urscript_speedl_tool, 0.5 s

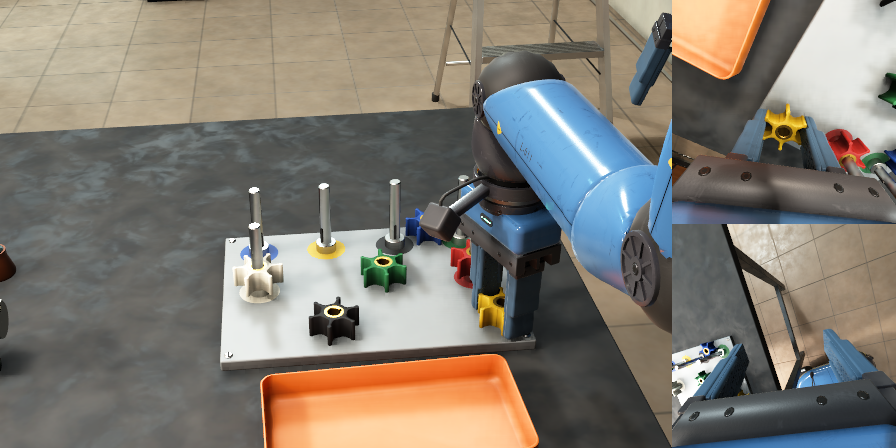R 355 400 902, -18 94 29, 98 20 -5, 94. L 147 545 738, 0 100 0, -44 0 90, 44. Camera 571, -1 52 86, 100 3 0

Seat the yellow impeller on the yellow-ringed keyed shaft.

speedl(in_tool([0.000, 0.000, 0.000, 0.00, 0.00, 0.00]), a=5) # right
rq_move(0) # right
speedl(in_tool([0.025, 0.051, -0.123, -0.01, -0.01, 0.15]), a=5) # left
rq_move(163) # left
